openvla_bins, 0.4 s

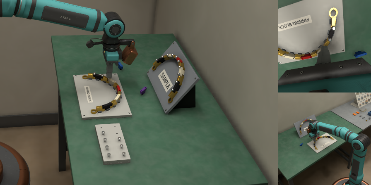R -124 -74 1912, -9 84 54, -22 -54 81, 0. Camera 1027, 9 -84 -54

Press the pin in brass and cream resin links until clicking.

129 123 125 128 128 128 39
